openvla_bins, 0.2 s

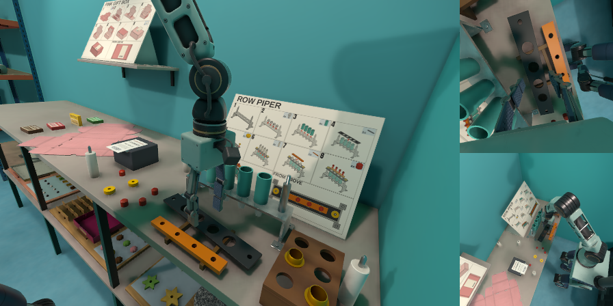R -54 127 467, -8 92 39, -67 24 -70, 62. Base. Camera 1165, 8 -92 -39

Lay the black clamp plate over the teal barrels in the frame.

128 133 130 128 128 128 115 128 128 128
